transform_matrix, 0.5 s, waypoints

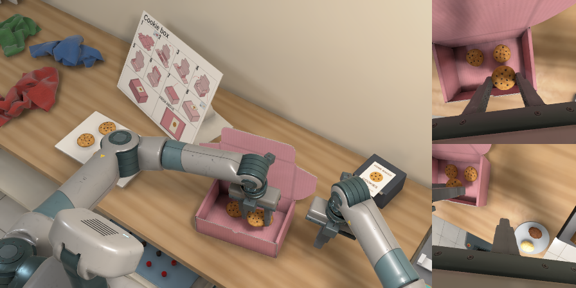R 588 -267 168, 6 21 -98, 10 -97 -20, 0. L 630 -71 103, 17 2 -98, 8 -100 0, 56. Base. Camera -335 -474 1581, 58 32 -75, 46 -89 -2
right matrix: 0.994 0.096 0.059 0.588 0.082 -0.975 0.207 -0.267 0.078 -0.201 -0.977 0.168; gripper: 0.000
left matrix: 0.981 0.084 0.174 0.630 0.083 -0.996 0.016 -0.071 0.175 -0.002 -0.985 0.103; gripper: 0.056
base: 0.000 0.000 0.000

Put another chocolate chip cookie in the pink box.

right matrix: 0.994 0.096 0.059 0.588 0.082 -0.975 0.206 -0.266 0.077 -0.199 -0.977 0.168
left matrix: 0.981 0.084 0.174 0.630 0.083 -0.996 0.016 -0.070 0.175 -0.001 -0.985 0.020; gripper: 0.055
